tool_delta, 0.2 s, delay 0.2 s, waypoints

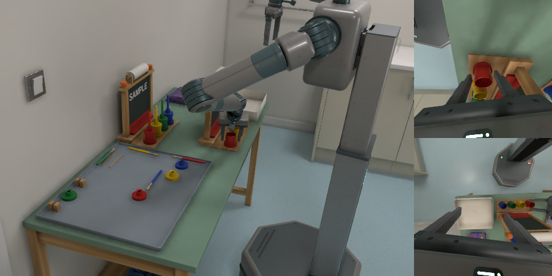R 351 482 2059, 0 100 0, -46 0 -89, 128. L 161 864 1700, 1 89 46, -100 0 3, 66. Base. Camera 1671, 3 46 89, 100 -6 0

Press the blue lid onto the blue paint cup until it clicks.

R500500500500501500500 L492501485500499500501 B500500500
